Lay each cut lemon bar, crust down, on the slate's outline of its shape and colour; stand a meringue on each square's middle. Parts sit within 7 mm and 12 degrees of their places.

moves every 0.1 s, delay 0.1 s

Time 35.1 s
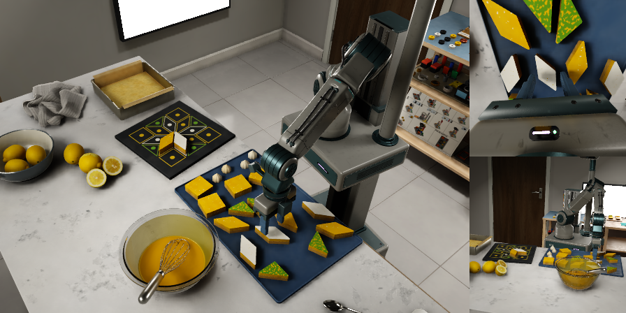C541 R528737446499600499574501567051e583640503

R498519499
R500512499
hold
hold
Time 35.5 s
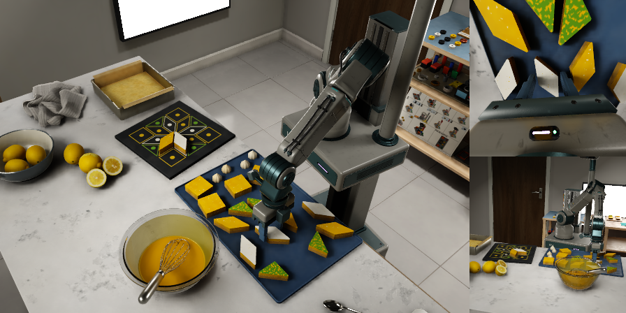C541 R527744445500600500574501567051e582643500

hold
R500500501500500500484
hold
hold
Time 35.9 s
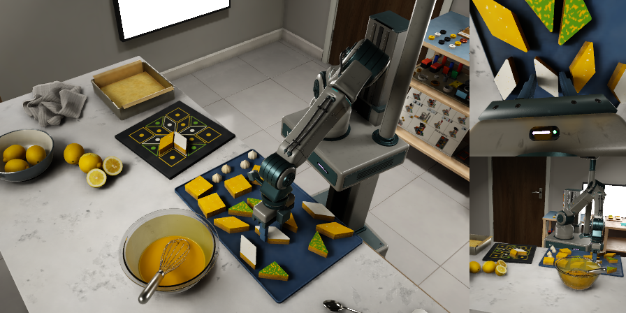C541 R527744446499600500574501567040e582643500

hold
hold
hold
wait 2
R500486500
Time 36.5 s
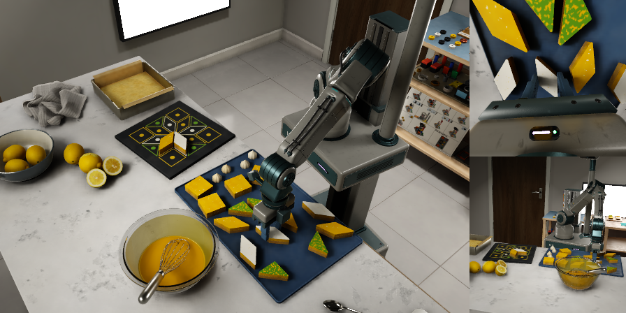C541 R527744446499600500574501567037e582643500

R499474501e504493507
R495470506500499500500
R489477513500497499500
R478484524500494499500
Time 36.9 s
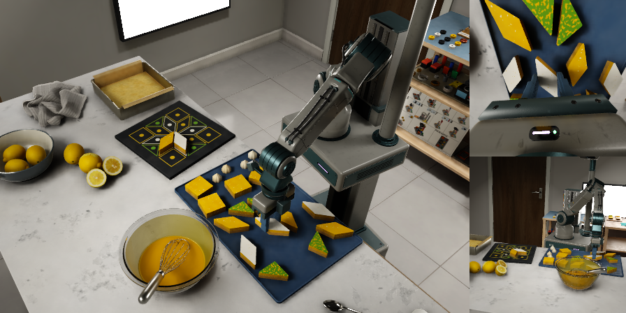C541 R526735447500600500573501568037e583640503

R469489534500492500500
R464494540501491500500
R462496541501490500500
R462498542500490500500
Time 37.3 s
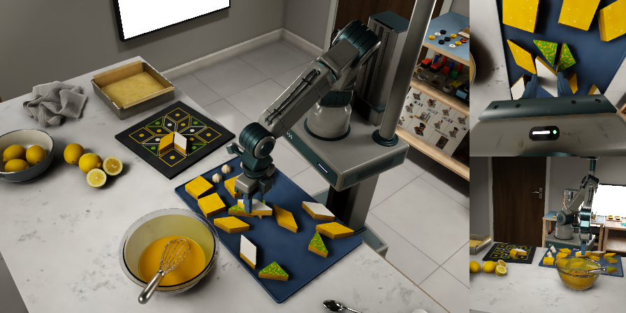C541 R513731461500600500565500576037e577635509

R462498543500490500500
R462498543500490500500
R462499542501490500500e479497510
R462499542500490501500e479499510
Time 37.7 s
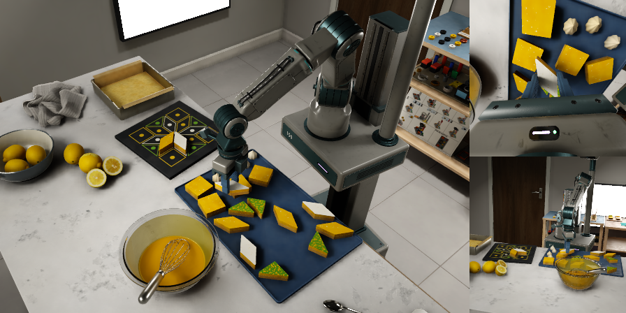C541 R497730478500600500553500585037e567632516

R463499542500490500500e477499511
R462499543500489500500e474500512
R462500542501489500500
R462500542501490501500
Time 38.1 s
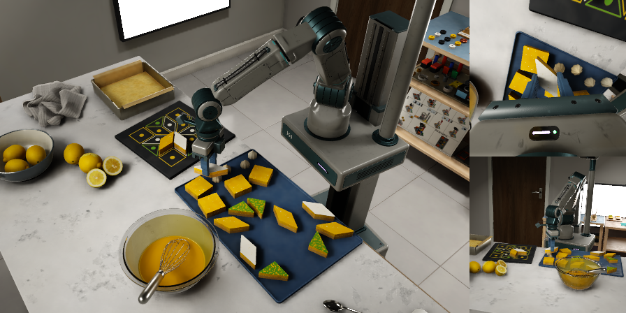C541 R481730496500600500540500592037e557631520

R462500542500490500500
R462499543500490500500
R462500542500490500500
R462500542500490501500
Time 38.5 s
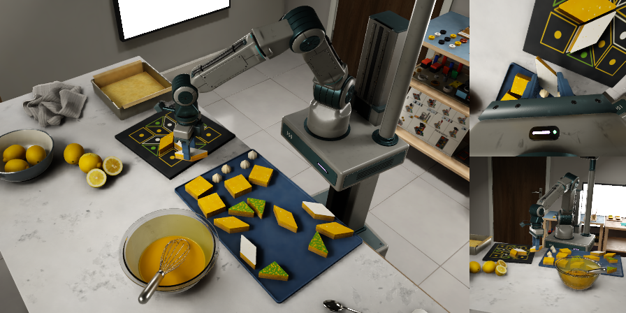C541 R465730513500600500526500597037e545633525

R462502542500490500500
R462504543500490500500e469515513
R463506542500490500500
R464506540500490501500
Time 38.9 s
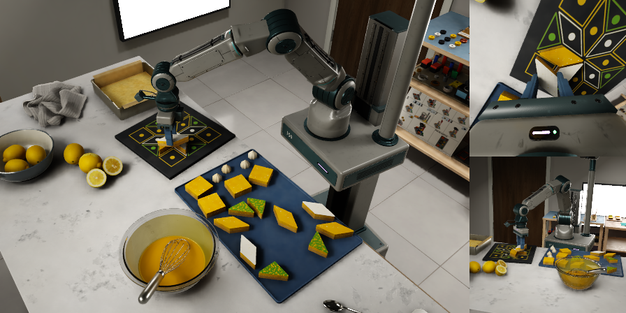C541 R449731531500600500511500599037e532638531

R466505538500491501500
R474504529500493500500
R483503518500495500500
R493501508
